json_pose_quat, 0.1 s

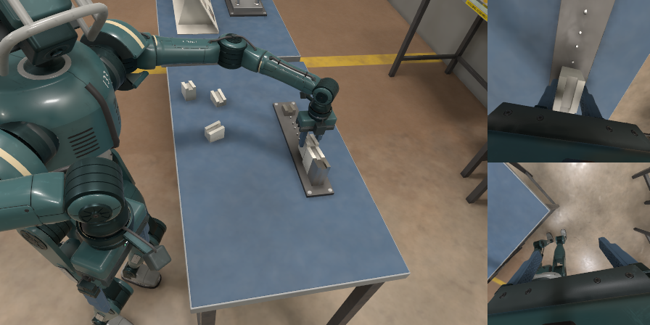R 374 -302 1249, 0 0 -100, 0 -100 0, 110. L 592 386 972, -1 0 -100, 87 49 -1, 40. Base. Camera 589 -499 1813, -15 64 -75, 94 32 9
{"right": {"position": [0.374, -0.302, 1.249], "rotation": [0.000, -1.000, 0.000, 0.000], "gripper": 0.110}, "left": {"position": [0.592, 0.386, 0.972], "rotation": [0.005, -0.503, -0.865, 0.002], "gripper": 0.040}, "base": [0.000, 0.000, 0.000]}

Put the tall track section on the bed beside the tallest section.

{"right": {"position": [0.373, -0.302, 1.249]}, "left": {"position": [0.593, 0.385, 0.967], "rotation": [0.004, -0.502, -0.865, 0.002], "gripper": 0.035}}
